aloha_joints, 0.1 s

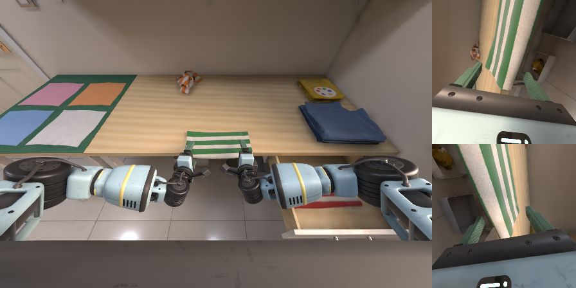R joints 90 29 -110 106 -17 -81 21, 560 -111 783, 94 0 -34, 34 0 94, 90. L joints 90 31 -111 108 -19 -76 22, 548 102 784, 93 -11 -35, -35 0 -94, 90. Torso joints 404. Base. Head 0 52. Camera 190 0 1303, 62 0 -78, 0 -100 0
[1.567, 0.544, -1.933, 1.892, -0.339, -1.322, 0.376, 0.82, 1.567, 0.502, -1.921, 1.842, -0.290, -1.408, 0.369, 0.82, 0.404, 0.000, 0.000, 0.000, 0.000, 0.899]

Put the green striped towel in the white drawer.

[1.567, 0.546, -1.933, 1.899, -0.339, -1.327, 0.373, 0.70, 1.567, 0.504, -1.921, 1.849, -0.291, -1.413, 0.367, 0.70, 0.404, 0.000, 0.000, 0.000, -0.001, 0.899]
